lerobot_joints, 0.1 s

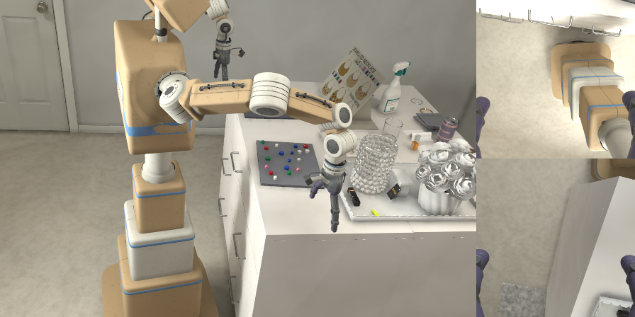R joints -49 134 20 77 -57 34 24, 405 -527 210, 0 0 -100, 0 100 0, 126, tips 0 -74 146, 0 74 147. L joints 130 30 -106 132 -70 28 -78, 283 200 280, 0 0 -100, 0 -100 0, 126, tips 0 75 146, 0 -74 147. Torso joints 658. Base. Camera -209 -1416 1071, 29 78 -56, 95 -29 9
{"right_j1.pos": -49.5, "right_j2.pos": 134.2, "right_j3.pos": 19.9, "right_j4.pos": 77.1, "right_j5.pos": -57.5, "right_j6.pos": 34.4, "right_j7.pos": 24.4, "right_grip.pos": 100, "right_thumb_x.pos": 0.0, "right_thumb_y.pos": -74.4, "right_thumb_z.pos": 146.1, "right_index_x.pos": 0.0, "right_index_y.pos": 73.6, "right_index_z.pos": 146.8, "left_j1.pos": 129.9, "left_j2.pos": 29.9, "left_j3.pos": -106.2, "left_j4.pos": 132.2, "left_j5.pos": -69.8, "left_j6.pos": 28.1, "left_j7.pos": -77.6, "left_grip.pos": 100, "left_thumb_x.pos": 0.0, "left_thumb_y.pos": 74.6, "left_thumb_z.pos": 146.0, "left_index_x.pos": 0.0, "left_index_y.pos": -74.0, "left_index_z.pos": 146.6, "t1.pos": 658.1, "forward.pos": 0.0, "left.pos": 0.0, "turn_left.pos": 0.0}

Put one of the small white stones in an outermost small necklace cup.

{"right_j1.pos": -49.5, "right_j2.pos": 134.3, "right_j3.pos": 19.9, "right_j4.pos": 77.0, "right_j5.pos": -57.5, "right_j6.pos": 34.6, "right_j7.pos": 24.4, "right_grip.pos": 100, "right_thumb_x.pos": 0.0, "right_thumb_y.pos": -74.4, "right_thumb_z.pos": 146.1, "right_index_x.pos": 0.0, "right_index_y.pos": 73.6, "right_index_z.pos": 146.8, "left_j1.pos": 129.9, "left_j2.pos": 30.0, "left_j3.pos": -106.3, "left_j4.pos": 132.2, "left_j5.pos": -69.9, "left_j6.pos": 28.1, "left_j7.pos": -77.6, "left_grip.pos": 100, "left_thumb_x.pos": 0.0, "left_thumb_y.pos": 74.6, "left_thumb_z.pos": 146.0, "left_index_x.pos": 0.0, "left_index_y.pos": -67.0, "left_index_z.pos": 147.1, "t1.pos": 658.1, "forward.pos": 0.0, "left.pos": 0.0, "turn_left.pos": 0.0}
